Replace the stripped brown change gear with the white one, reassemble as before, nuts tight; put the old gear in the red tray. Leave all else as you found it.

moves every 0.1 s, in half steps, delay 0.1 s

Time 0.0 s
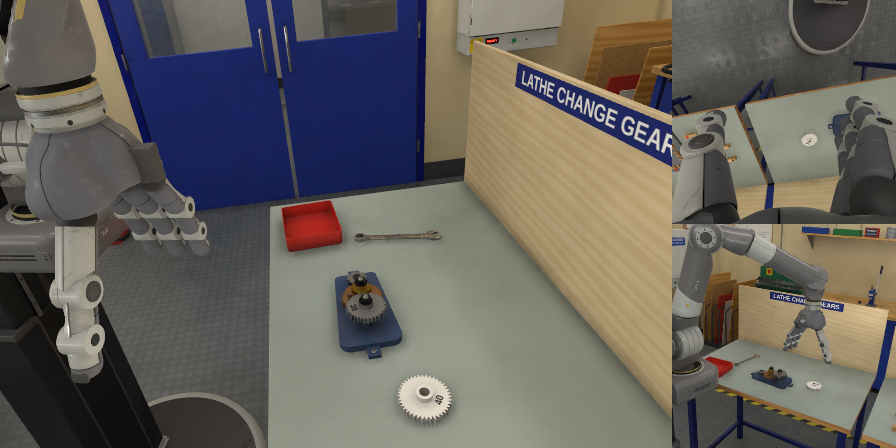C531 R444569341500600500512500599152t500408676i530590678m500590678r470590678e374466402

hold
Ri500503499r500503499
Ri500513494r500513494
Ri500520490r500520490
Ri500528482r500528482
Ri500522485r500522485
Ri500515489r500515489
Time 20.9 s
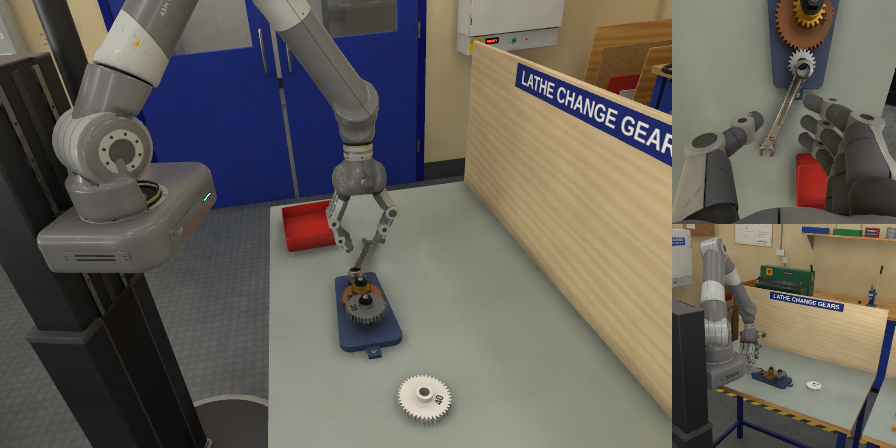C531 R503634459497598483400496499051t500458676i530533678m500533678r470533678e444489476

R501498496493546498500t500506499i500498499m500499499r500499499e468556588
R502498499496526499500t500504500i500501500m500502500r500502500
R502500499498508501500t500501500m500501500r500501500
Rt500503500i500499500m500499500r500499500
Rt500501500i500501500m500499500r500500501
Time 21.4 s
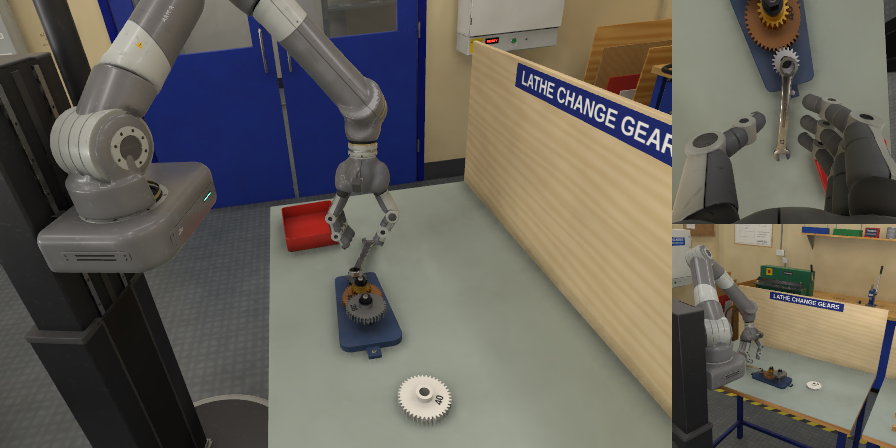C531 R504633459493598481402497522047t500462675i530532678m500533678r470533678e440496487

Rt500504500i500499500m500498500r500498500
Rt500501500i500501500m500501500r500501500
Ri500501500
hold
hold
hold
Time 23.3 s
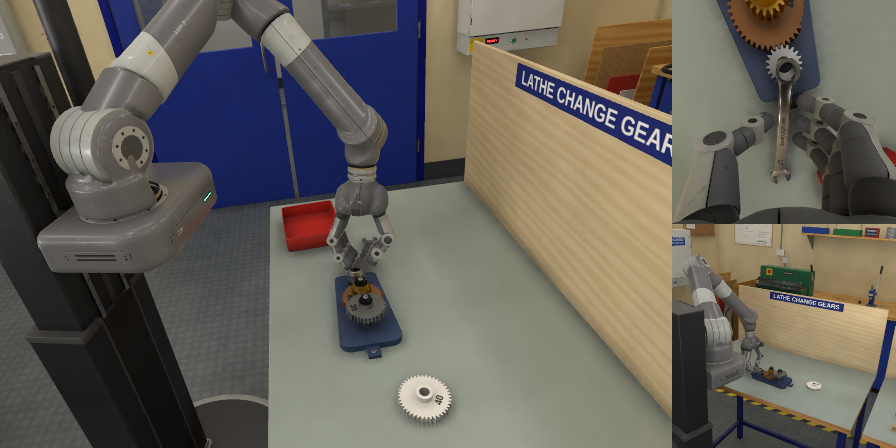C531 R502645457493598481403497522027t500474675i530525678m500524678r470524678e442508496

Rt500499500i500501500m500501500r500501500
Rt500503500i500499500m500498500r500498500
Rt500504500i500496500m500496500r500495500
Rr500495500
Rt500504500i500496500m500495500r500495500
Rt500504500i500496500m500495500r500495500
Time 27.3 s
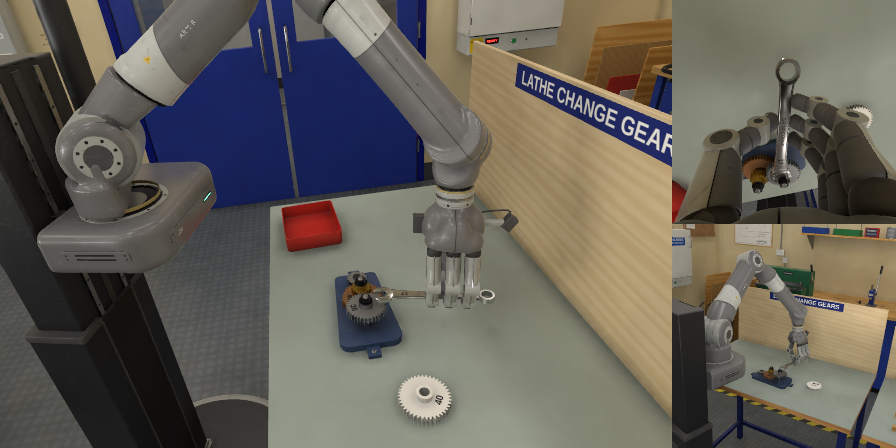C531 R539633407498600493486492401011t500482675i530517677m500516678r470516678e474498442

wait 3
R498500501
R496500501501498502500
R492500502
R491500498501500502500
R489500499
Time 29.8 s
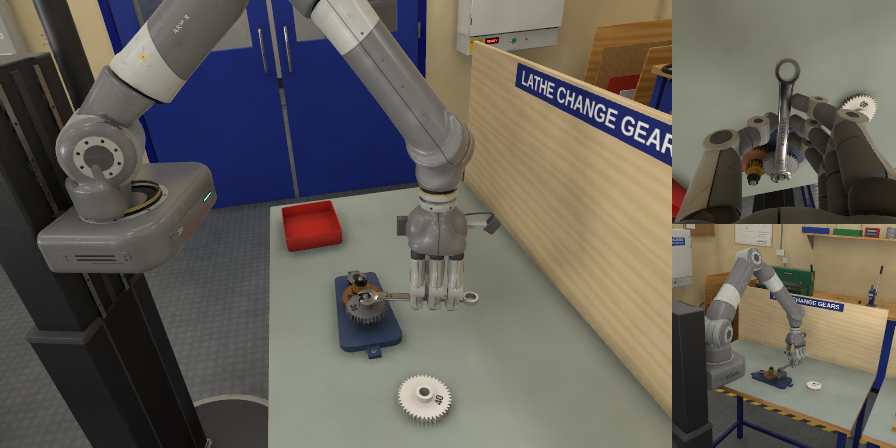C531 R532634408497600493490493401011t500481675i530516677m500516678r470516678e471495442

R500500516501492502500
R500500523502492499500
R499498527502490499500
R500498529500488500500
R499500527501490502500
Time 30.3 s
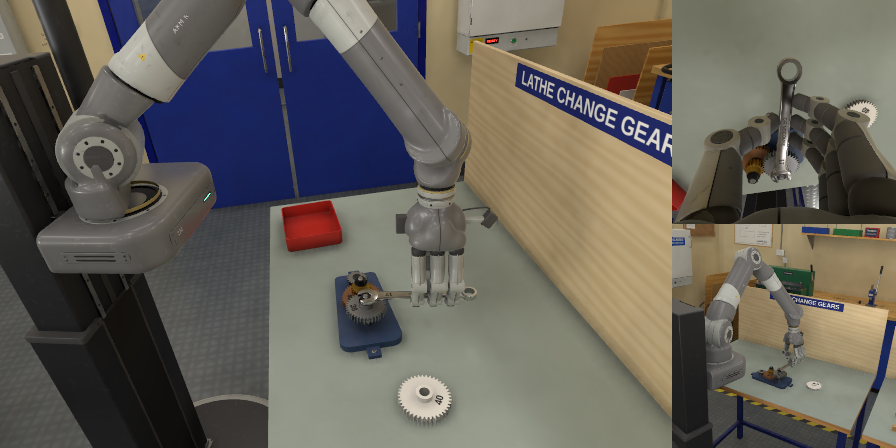C531 R533634410498600492499492400011t500483675i530518678m500518678r470517678e470494443

R498498523502494501500
hold
Rt500516493i500489496m500486495r500484494
R499500513
hold
hold
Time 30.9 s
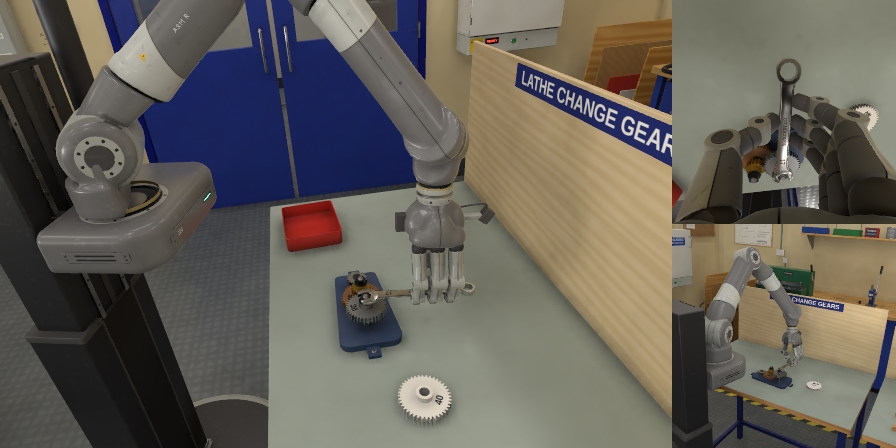C531 R532634412498600492502492400011t500483675i530518678m500518678r470518678e470494443

R498498523502490499500
R495498535502478499500
R493498541501470502500
R491500542501466502500
R488500541502464501500
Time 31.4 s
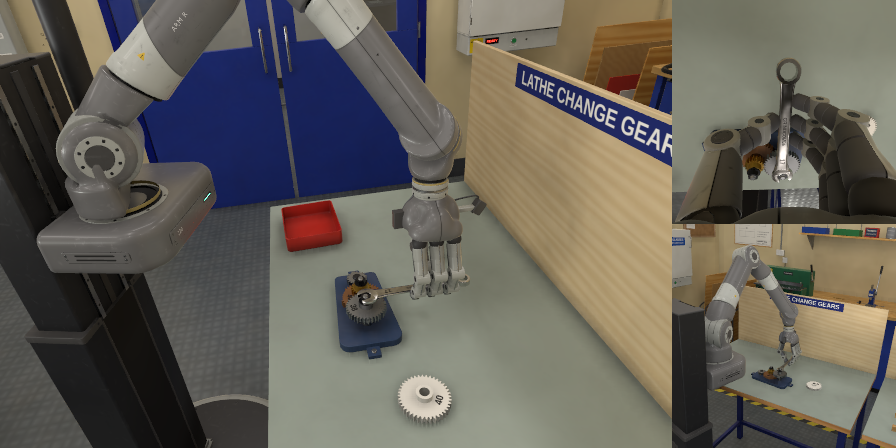C531 R531634418499600492523492403011t500483675i530518678m500518678r470518678e468492444

R486498539502462499500
R485498535500462500500
R484498533500464500500
R486498525500470500500
R487500520501478502500
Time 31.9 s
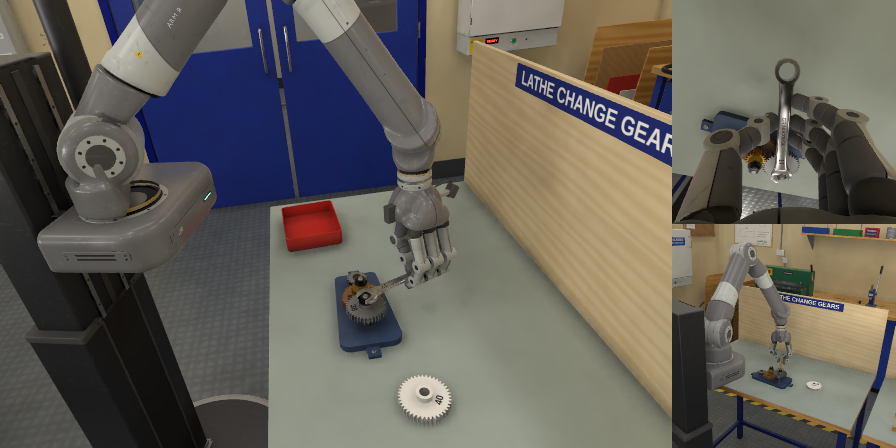C531 R527634427502600492554492416011t500482675i530517677m500516678r470516678e464488444

R492500510502488501500i500491497m500488495r500487495
hold
R500498500500500500500
hold
hold
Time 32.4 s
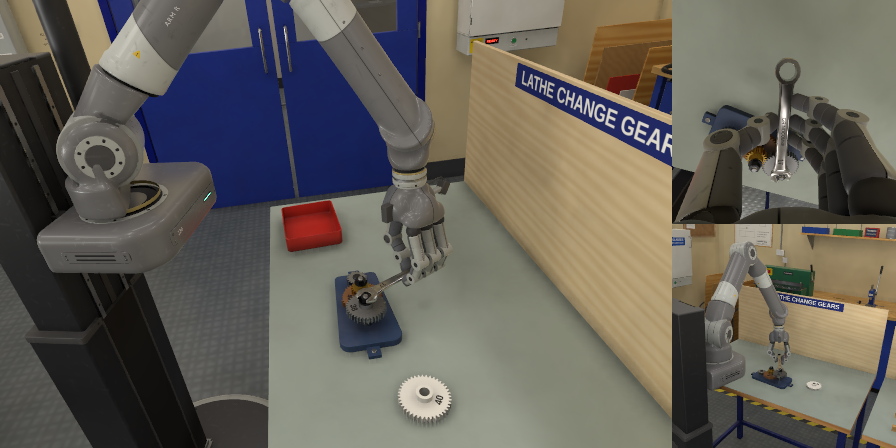C531 R527634429502600493559493420011t500482675i530517677m500516678r470516678e464488444

R505500503500502500500
R510500508500504500500
R516498514
R518498520
R516500520
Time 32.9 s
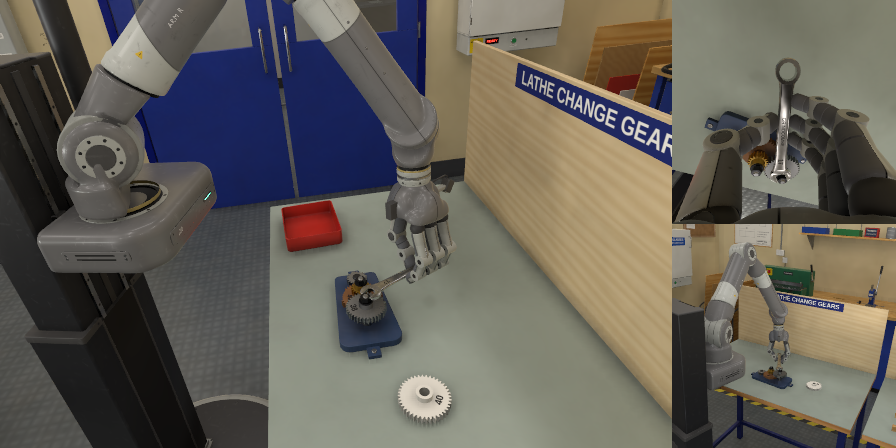C531 R530634432502600493558493419011t500482675i530517678m500516678r470516678e465489445

R514498515500502500500
R513482503500512500500
R513470488500524500500
R526476472500548500500
R534492459500570500500
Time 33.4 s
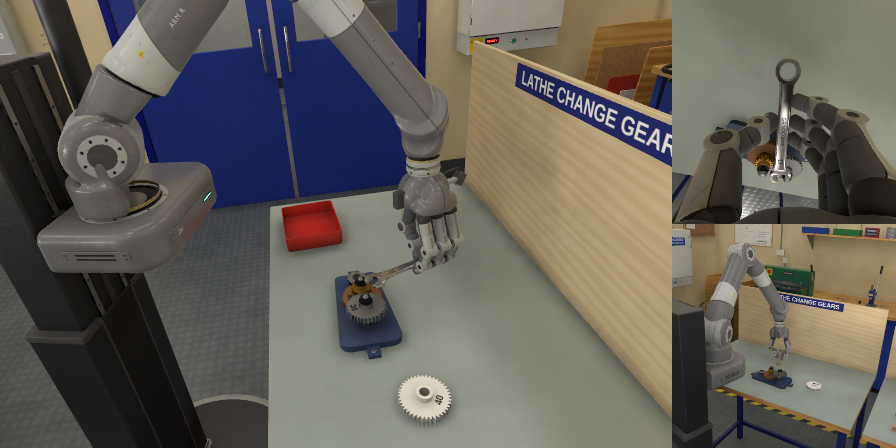C531 R534629430501600493539493408011t500482675i530517678m500516677r470516678e466491447

R538502456500576500500
R531504460500568500500
R507512471500546500500
R487522483500524500500
R487516491
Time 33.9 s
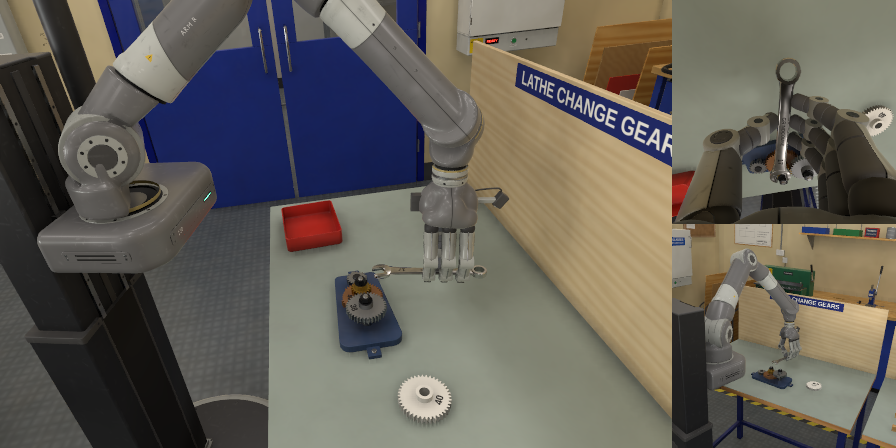C531 R539632421496600494487493401011t500482675i530517678m500516677r470516678e472497449

hold
R498500501500500500500
hold
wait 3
R498500499
R493500496
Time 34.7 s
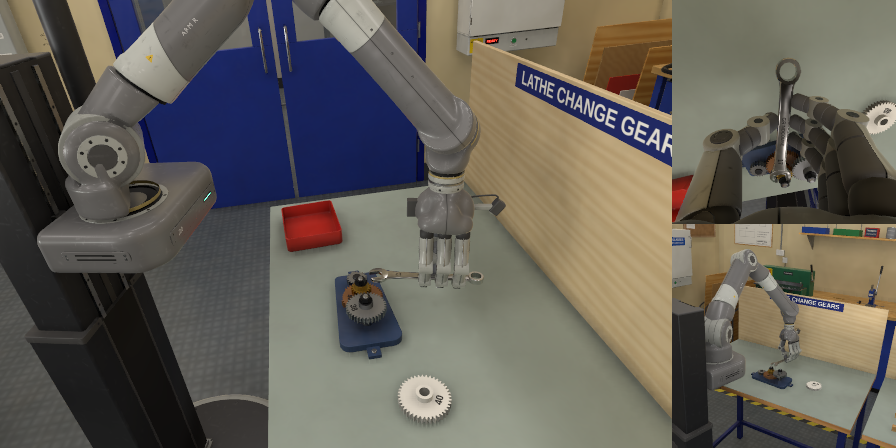C531 R538633421497600494487493401011t500482675i530517678m500516677r470516678e472497449

R491500496
R489500497
R489500499
R492498500
R492498500
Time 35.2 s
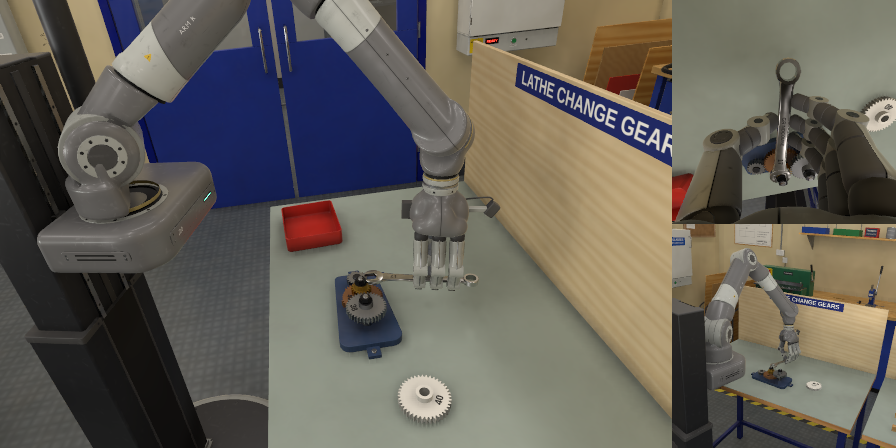C531 R536634420497600494487493401011t500482675i530517678m500516677r470516678e471496449

R489498499
R489500499
R489500499
R491500498
R491500498
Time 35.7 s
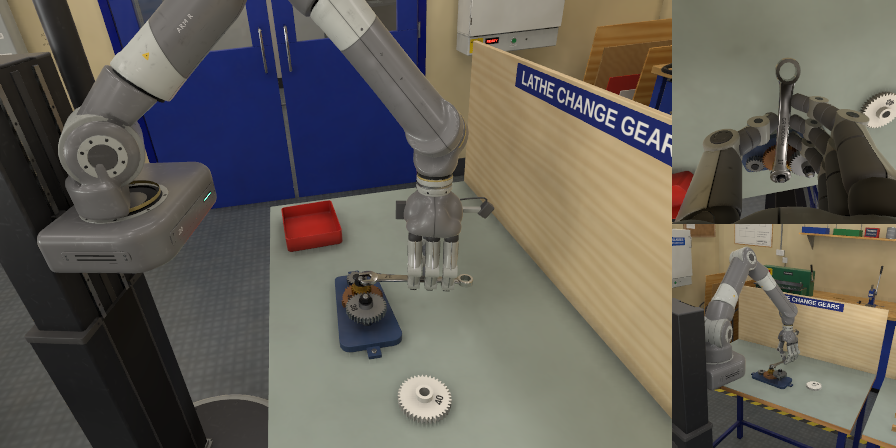C531 R533634420497600494487493401011t500482675i530517678m500516677r470516678e469495448

R489500499
R489498499
R492498500
hold
hold
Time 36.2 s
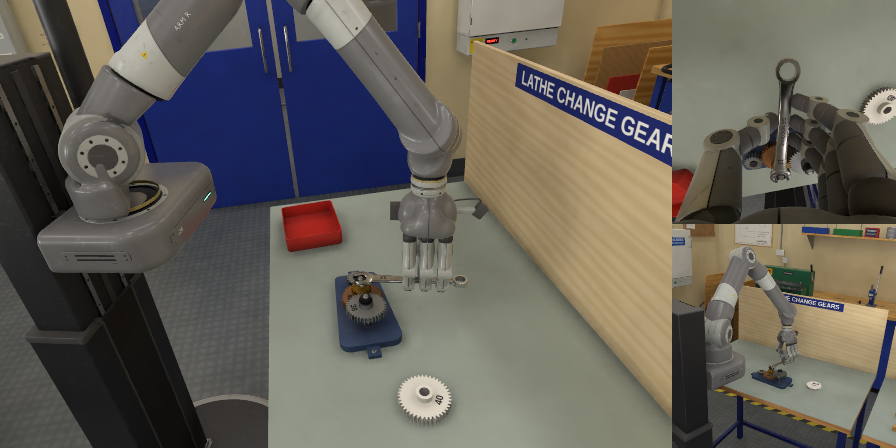C531 R531634420497600494487493401011t500482675i530517678m500516677r470516678e469494448

hold
R499500504500496500500
R501500510500492500500
R502498514500492500500
R500498516500492500500
R500498521500490500500
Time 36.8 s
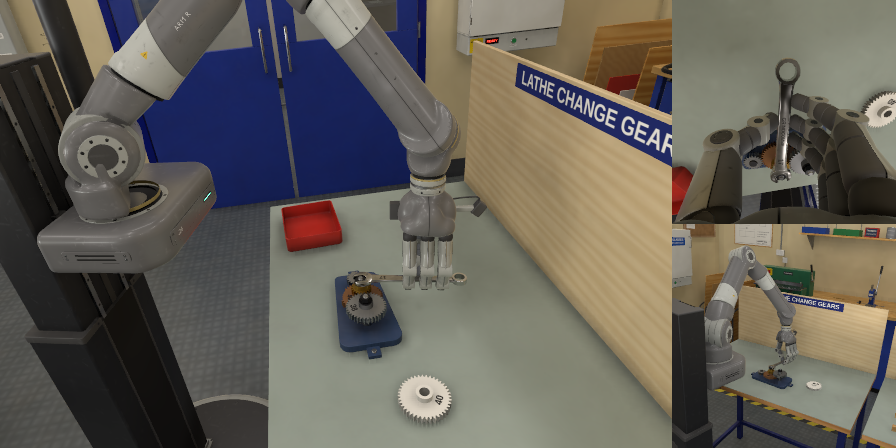C531 R531634422497600493492493401011t500482675i530517678m500517678r470516678e468493449

R501500525500490500500
R500500529501490502500t500516493i500488496m500487495
R500500529502490501500
R498500523502492499500
R498498517t500515494m500486495r500485494
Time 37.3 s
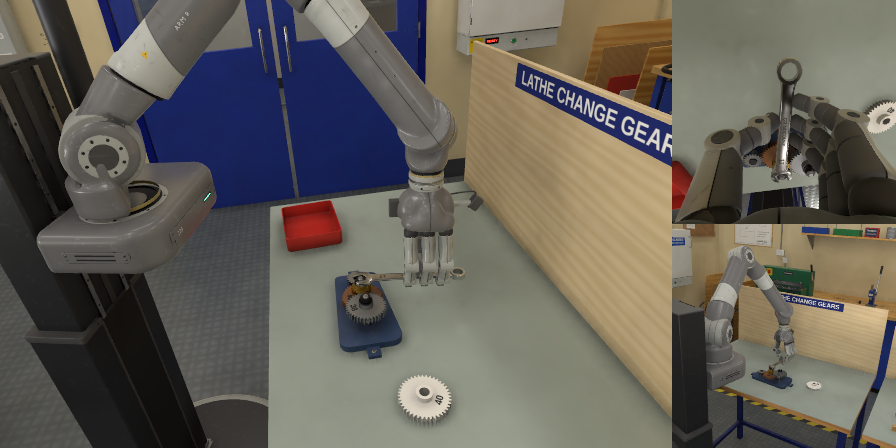C531 R531634425498600492501493400011t500483675i530518678m500518678r470517678e467493450

hold
R499500513
hold
hold
R498500523502490501500
R497500534502478501500
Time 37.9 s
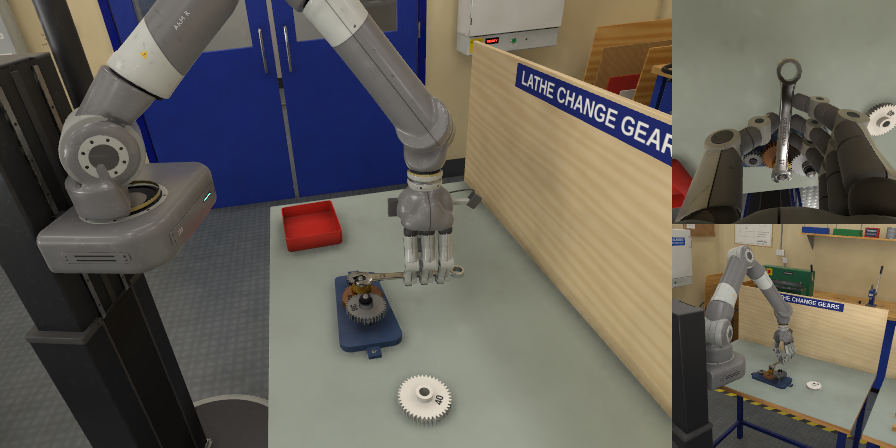C531 R531634425498600492504492400011t500483675i530518678m500518678r470517678e467493450

R494498539500472500500
R491498542500466500500
R489500542502462501500
R486500539502462501500
R485498535500464500500
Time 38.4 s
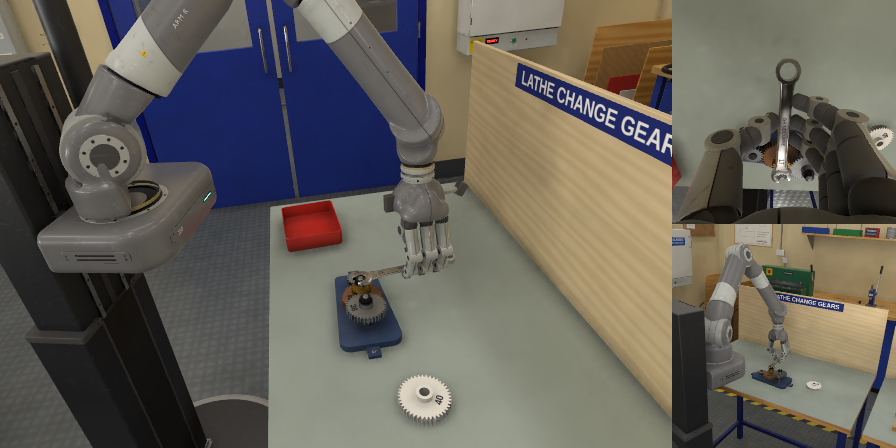C531 R529634435500600493534493406011t500482676i530517678m500517678r470517678e464490451

R484498533500466500500
R486498525500470500500
R487500520500476500500
R492500510500486500500
hold
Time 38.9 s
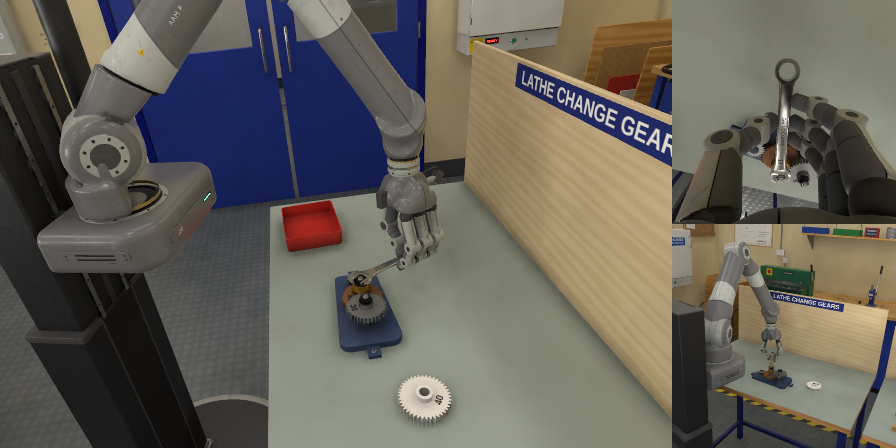C531 R525634442502600493559493419011t500481676i530516678m500516678r470516678e461488451

hold
R507498504501504502500
R513498509
R514500515500502500500t500518492i500491496m500489495r500488495
R517500518
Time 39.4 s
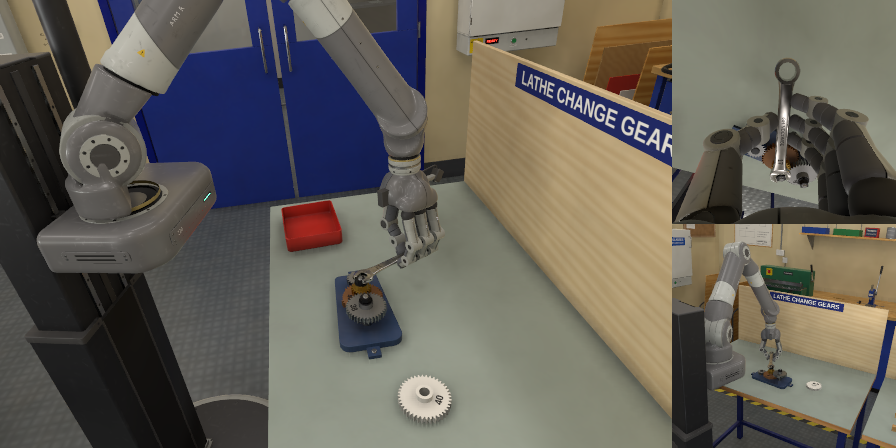C531 R527634443502600493558493419011t500481676i530516678m500516678r470515678e462489452

R515500519
R515500517
hold
R502498501
hold
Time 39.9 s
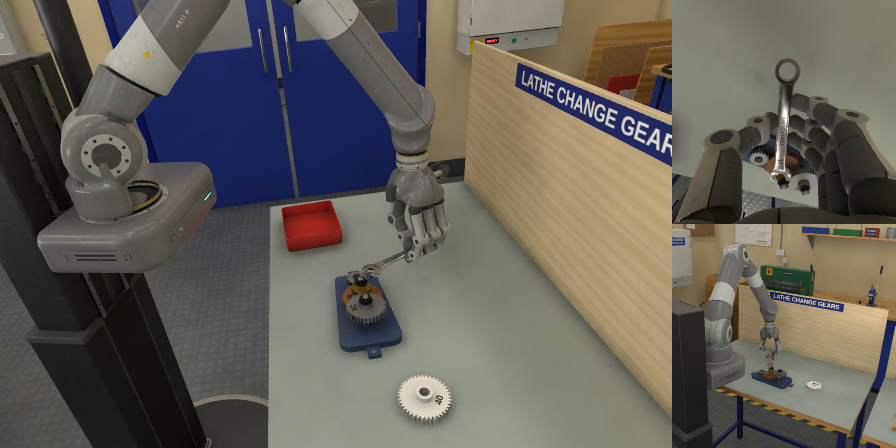C531 R530634447502600493558493419011t500481676i530516677m500516677r470515678e463491454

R500498500
R498496501500502500500
R496476501500508500500
R492460502500520500500
R481468505500544500500
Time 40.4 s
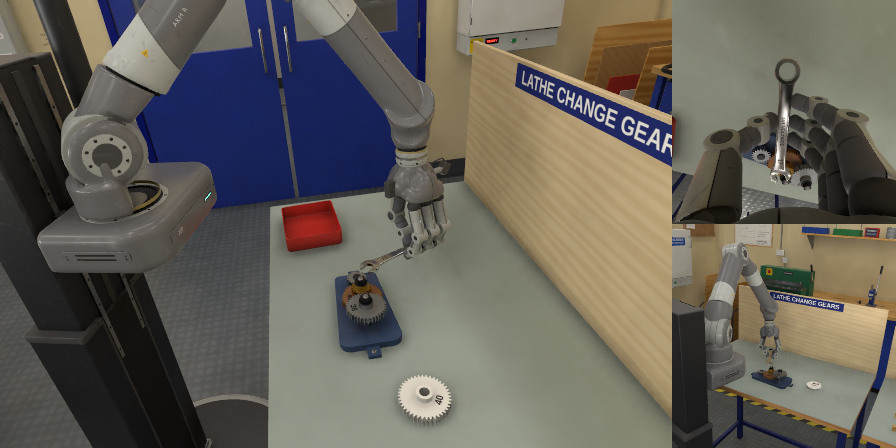C531 R530629447502600493551493414011t500481676i530516677m500516677r470515678e460488454

R471488508500568500500
R468498511498582501500
R466500512499588502500
R463500510501592502500
R463502510500592500500
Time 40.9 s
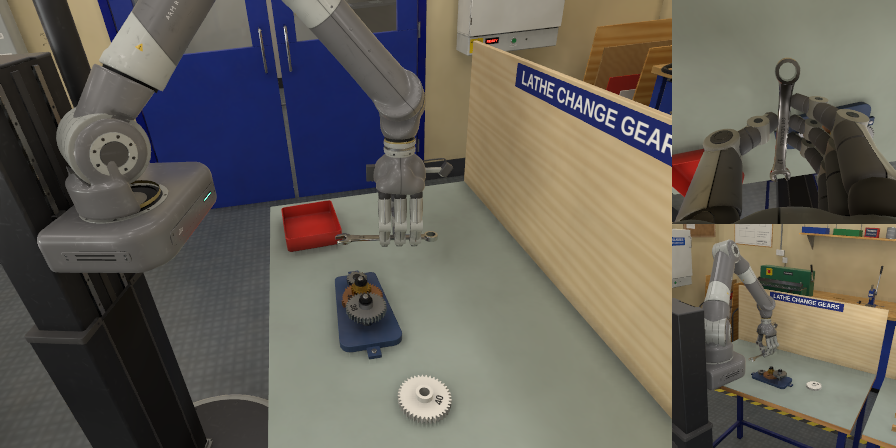C531 R520628450496600494476493403011t500481676i530516677m500516677r470515678e455488463

R463502510500590500500
R461500511501590502500
R463500510500590500500
R463500510498592501500
R461500511501592502500
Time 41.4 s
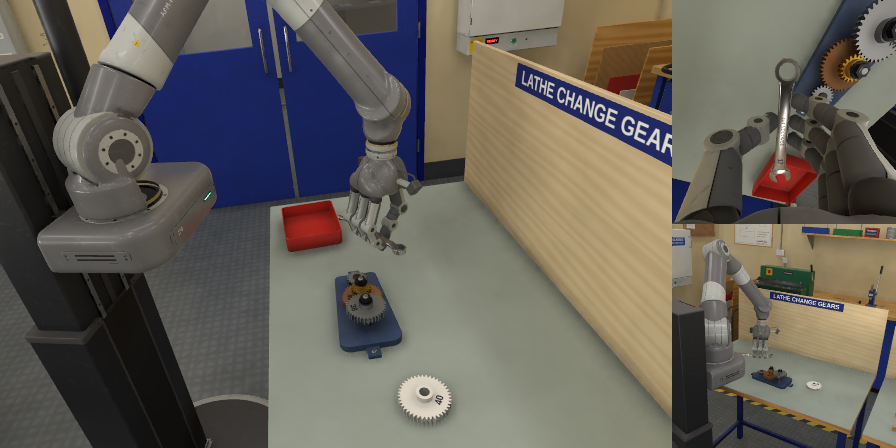C531 R510628453493600499409493458011t500481676i530516677m500516677r470515678e448489472

R463504510498588501500
R469524509487576497500
R476542511477558498500
R486548510475532499500
R497542505477510498500e481570574
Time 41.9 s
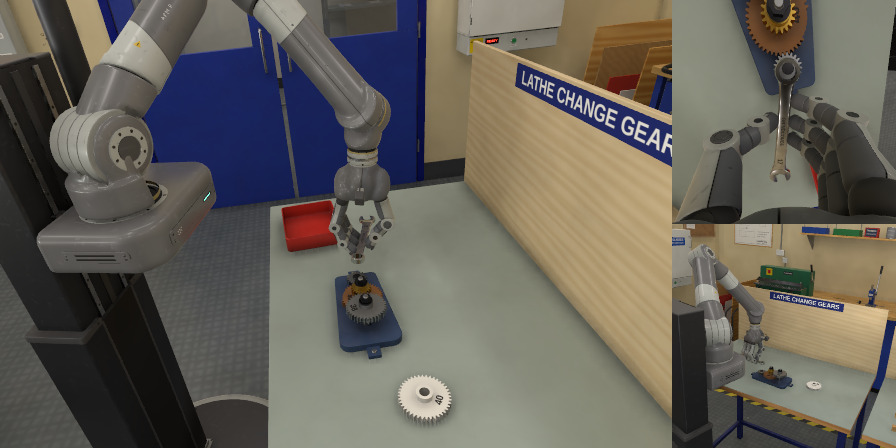C531 R502636456493599490402495520011t500481676i530516677m500516677r470515678e441499490

R499524498485500500500e486548547
hold
hold
hold
hold
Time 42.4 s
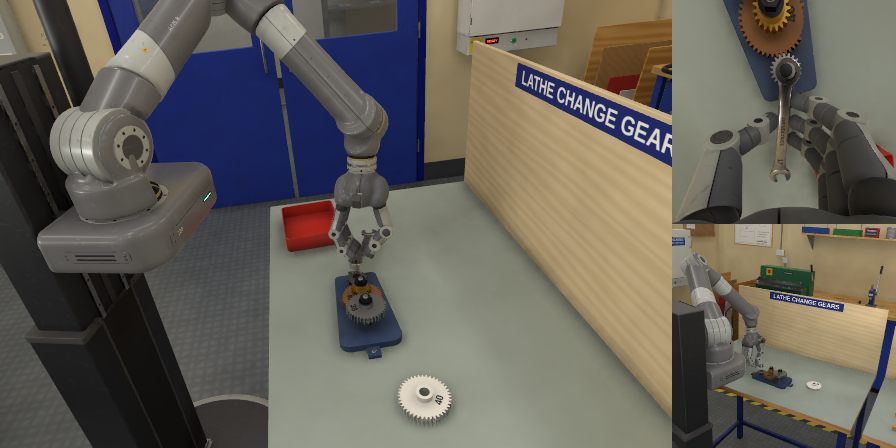C531 R502639456493598483402497520011t500481676i530516677m500516677r470515678e439505496

hold
hold
R500512500
R501526502502502499500
R501528502
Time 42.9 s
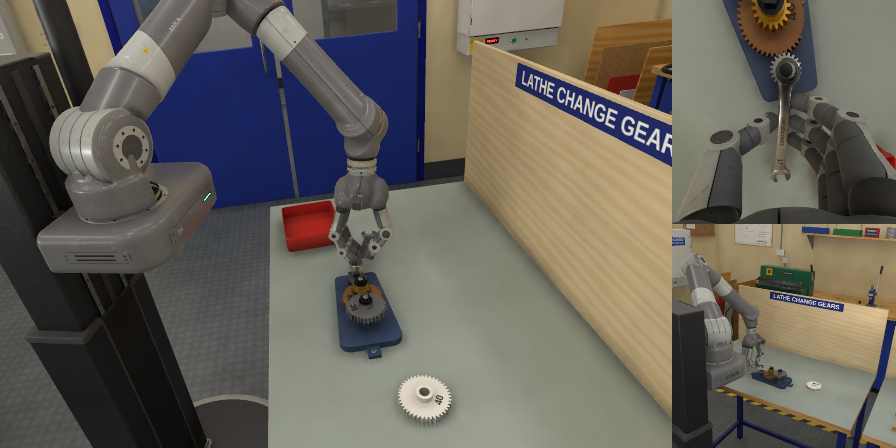C531 R503642456493598484402497521011t500481676i530516677m500516677r470515678e441507496

R499522502
hold
R500502500
Ri500492497m500490496
hold
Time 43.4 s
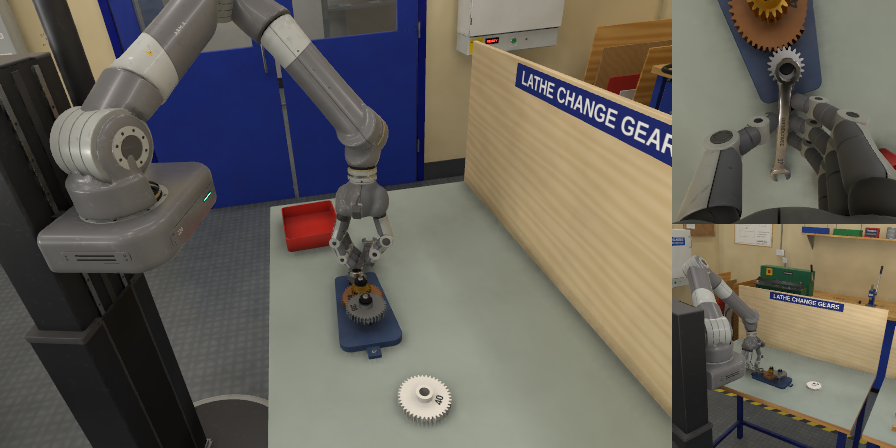C531 R502645456493598484402497521013t500480676i530517677m500516677r470516678e442509497

Rt500514494i500494498m500492497r500491496
Rt500505498i500498499m500497499r500497499
Rt500499500i500501500m500501500r500501500
Rt500498500i500502500m500502500r500502500
Rt500497500i500503500m500503500r500503500
Rt500496500i500504500m500504500r500504500
Rt500495500i500505500m500505500r500505500
Ri500503501
Rt500498500i500502501r500503500
Rm500501501
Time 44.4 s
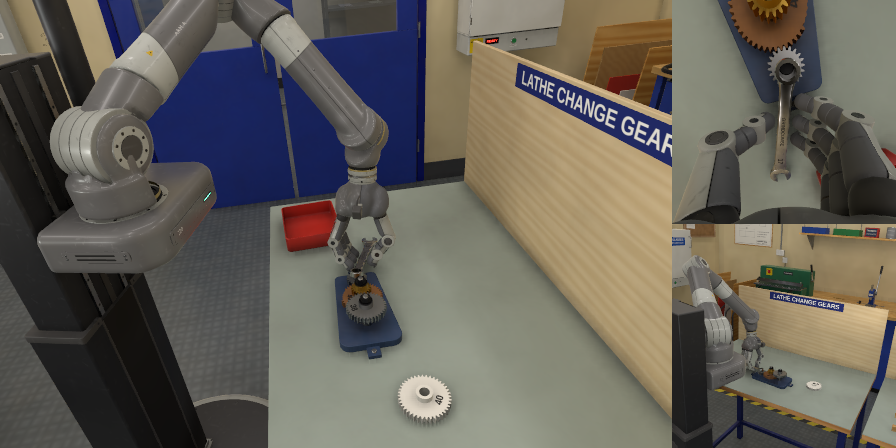C531 R502645456493598484402497521025t500474676i530523678m500523677r470523678e442509496

hold
hold
R499472498
R499446498
R499442498e467476501
R500454500e468494513
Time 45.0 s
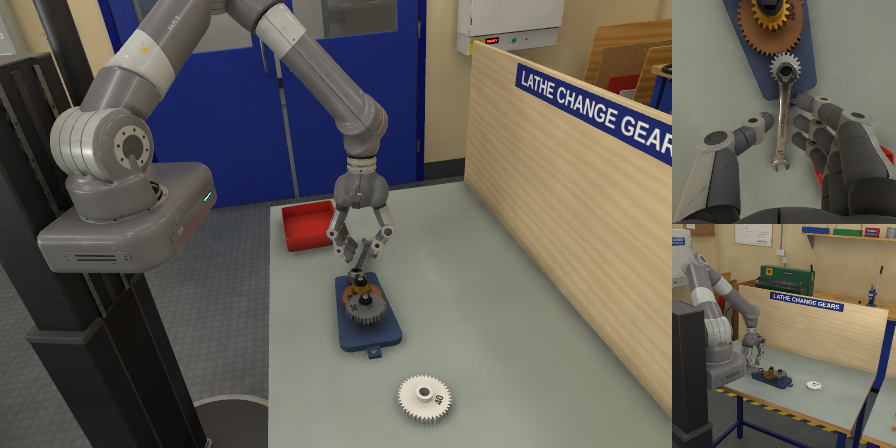C531 R502636456494599484402497521026t500474676i530523678m500523678r470523678e437504496

R501474502
hold
hold
hold
Ri500501500m500501500r500501500
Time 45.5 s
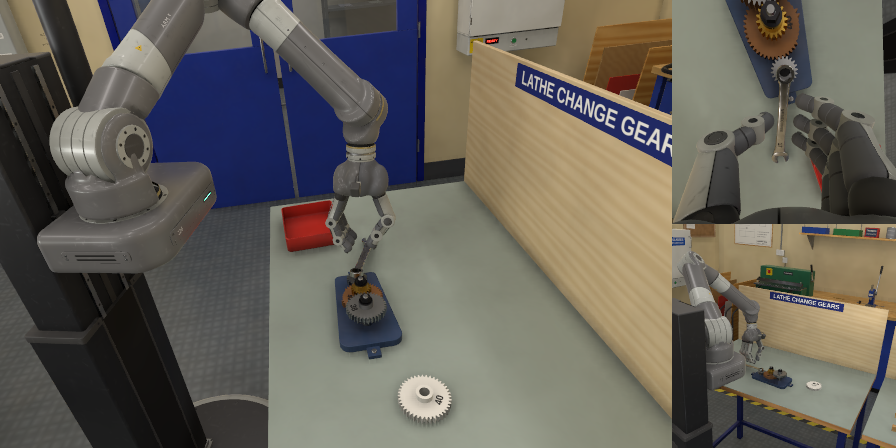C531 R502633456493599484402497521026t500474676i530523678m500523678r470523678e435504497

Rt500490504i500515503m500510503r500514504
Rt500471507i500547504m500531506r500547505
Rt500446504i500577493m500547504r500577493
Rt500444498i500583478m500556497r500583478
Rt500456493i500560475m500541494r500559474
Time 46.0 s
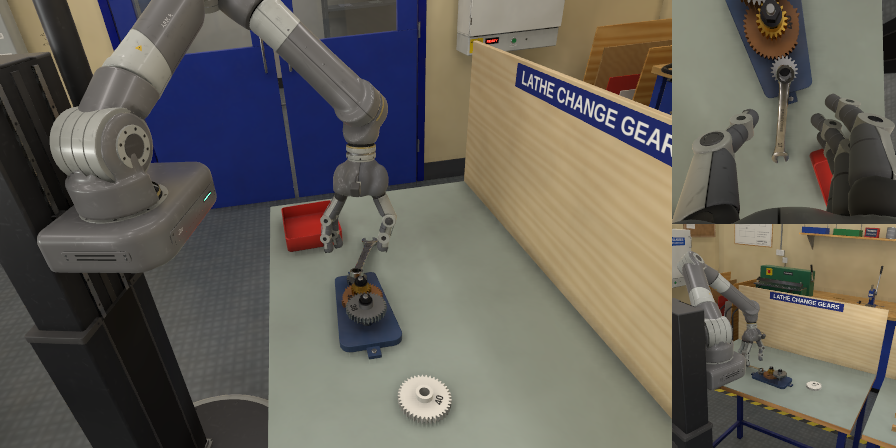C531 R502633456493598484402497521112t500432683i530593677m500567684r470593677e435504497

Rt500476493
Rt500488496i500512491r500512490
hold
R500496500
R499478496500502500500t500500499
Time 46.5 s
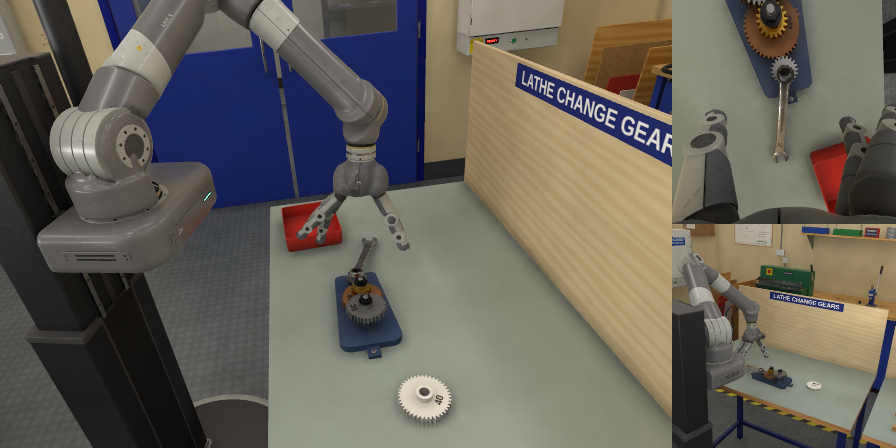C531 R502633456493598484402497521152t500407676i530625657m500590679r470624657e435504497

R498462486502506499500t500505500m500496500
R499466465505514496500t500512500m500489500
R497478443507524496500
R496490424509534495500t500510499m500490499
R495498414511540493500t500508499m500490499
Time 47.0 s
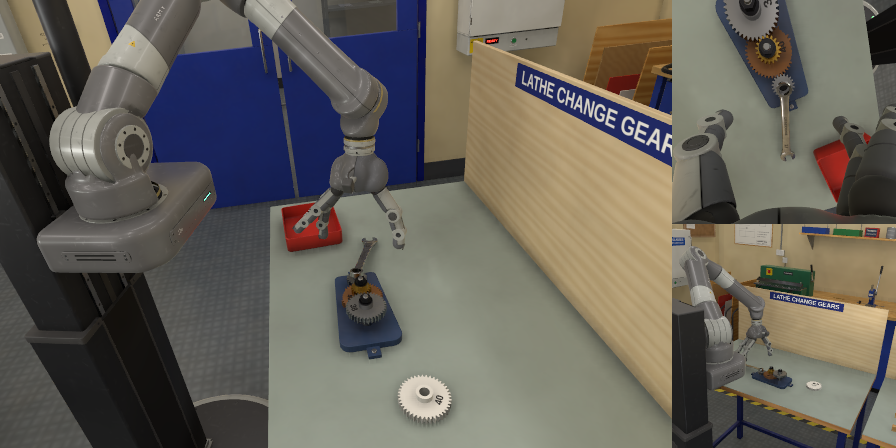C531 R502625444494599491408498539136t500419677i530625657m500578679r470624657e437497490

R493500413512540490500t500507499m500490499
R494500417510536491500t500506500m500489500
R495498435507528494500t500507500m500488500
R496500455503520495500t500507500m500488500
R499500480501510498500t500508500m500488500
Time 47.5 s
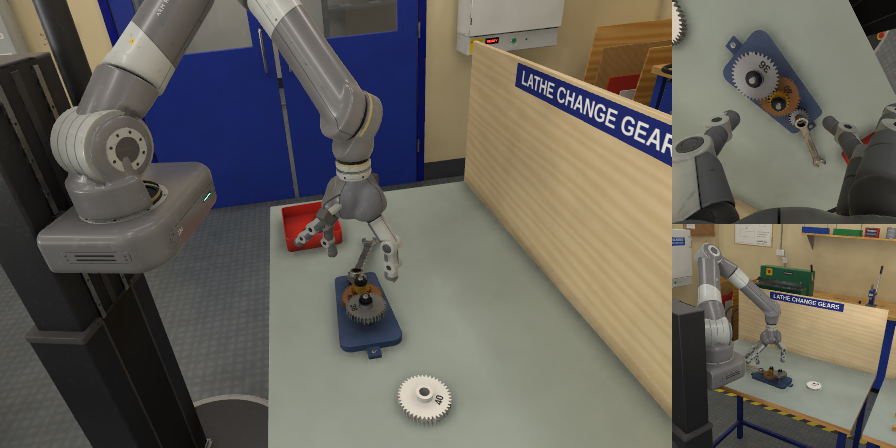C531 R500625425500600500424500565109t500429676i530625657m500561678r470624657e447494480

R498500494t500508500m500488500
Rt500508500m500488499
R500500500t500509500m500488494
Rt500509499m500488488
Rt500510500m500487484
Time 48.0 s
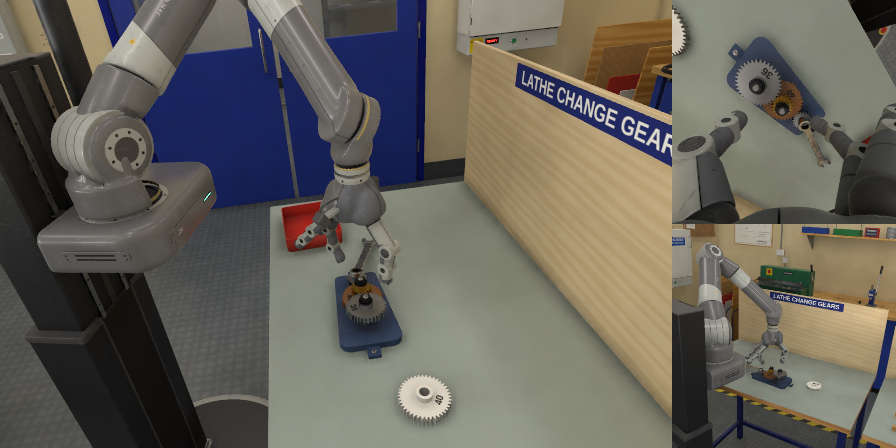C531 R500625424500600500424500565079t500440676i530625657m500542673r470624657e447494479

Rt500510500m500489488
Rt500510499m500490493
Rt500511492m500490497
Rt500512487m500494499
Rt500512484m500495500
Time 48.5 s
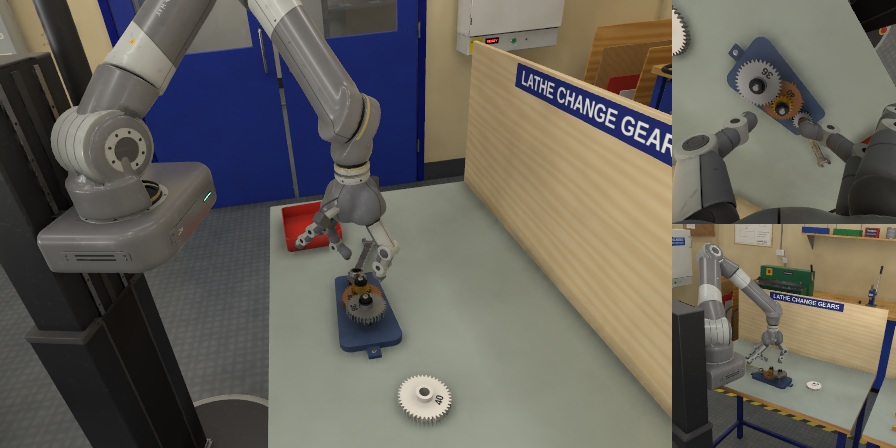C531 R500625424500600500424500565047t500456670i530625657m500526660r470624657e447494479

Rt500512487m500496500
Rt500509493
Rt500507497
Rt500506500
Rt500505501
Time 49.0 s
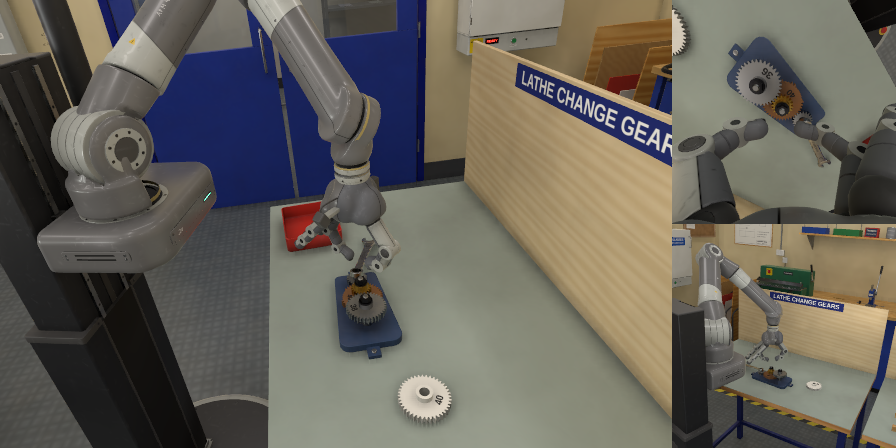C531 R500625424500600500424500565029t500470657i530625657m500522660r470624657e447494479

Rt500503501m500499500
Rt500504499i500498501m500495498r500497503
Rt500501500i500499500m500499500r500500501
Rt500504499i500498502m500495498r500497503
Rt500502500i500502498m500503501r500501499
hold
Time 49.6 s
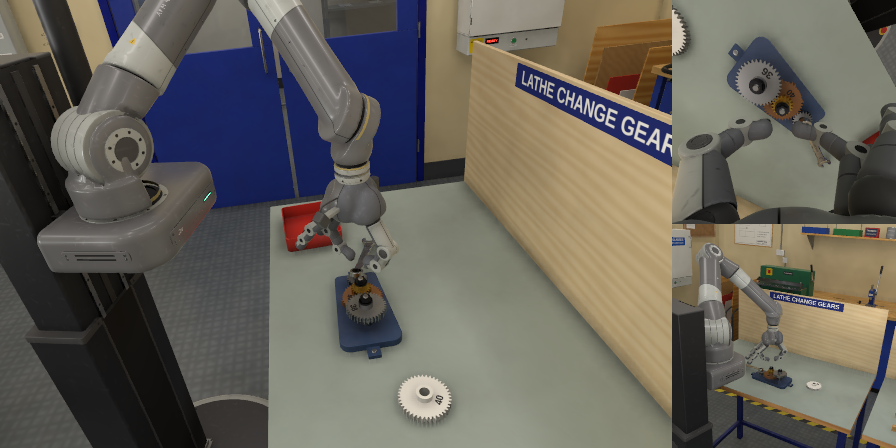C531 R500625424500600500424500565021t500474657i530624658m500519659r470623659e447494479

Rr500503497
Rr500504496
Ri500503497
Ri500503497
Ri500503497
Ri500503497
Ri500506494
hold
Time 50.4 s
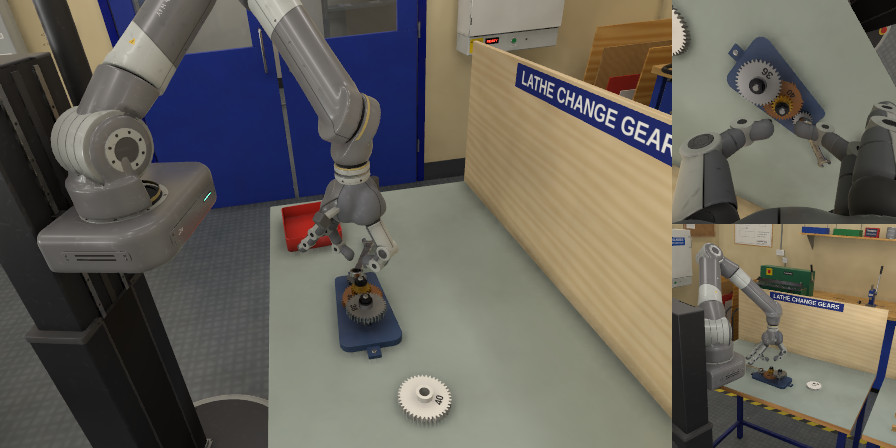C531 R500625424500600500424500565024t500475657i530618663m500522660r470622659e447494479

hold
R500520500
R500540500
R500546500
R500540500
R499522498
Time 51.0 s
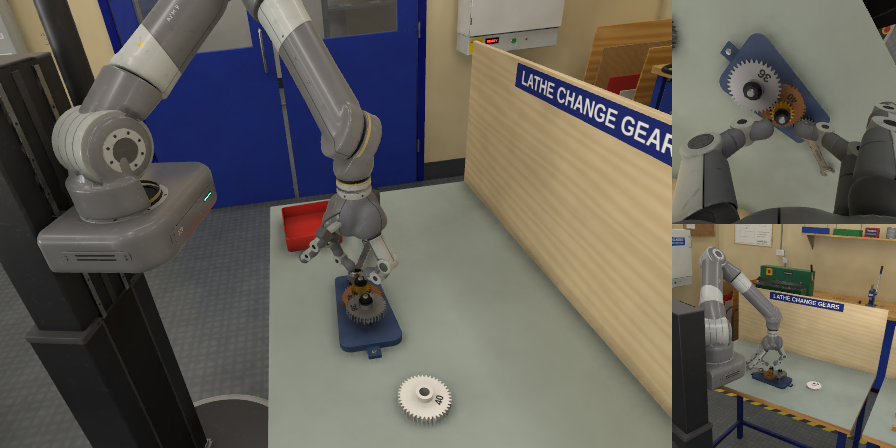C531 R500635424500600500424500565024t500475657i530619662m500522660r470622659e453499480

hold
hold
Rt500504500m500496500r500503497
Rt500505500m500495500
hold
Rt500504500m500495500r500503497
